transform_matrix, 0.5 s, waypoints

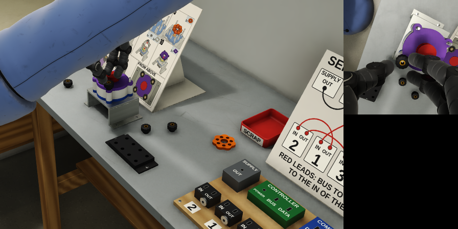R 580 -52 146, 1 0 -100, 97 25 1, 20, tips 0 -22 177, 15 20 178, -15 20 178. Camera -158 -977 832, 60 57 -56, 71 -70 5
matrix: -0.254 0.967 0.006 0.580 0.967 0.254 0.001 -0.052 -0.001 0.006 -1.000 0.146; gripper: 0.020; thumb: 0.000 -0.022 0.177; index: 0.015 0.020 0.178; middle: -0.015 0.020 0.178

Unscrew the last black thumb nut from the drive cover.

matrix: -0.272 0.962 0.004 0.581 0.962 0.272 0.003 -0.052 0.002 0.004 -1.000 0.131; gripper: 0.012; thumb: 0.000 -0.018 0.177; index: 0.015 0.016 0.178; middle: -0.015 0.016 0.178
